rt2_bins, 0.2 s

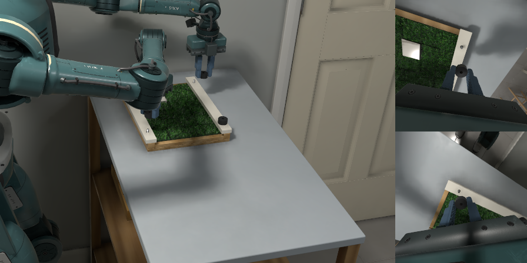R 403 128 99, 0 0 -100, -73 68 0, 27. L 601 352 95, -1 0 -100, 98 19 -1, 26. Base. Camera 154 -1395 1001, 21 82 -53, 98 -20 7

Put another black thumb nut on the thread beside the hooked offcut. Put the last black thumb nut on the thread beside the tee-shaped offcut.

0 128 128 128 128 128 128 219 128 140 127 127 128 206 217 128 128 128
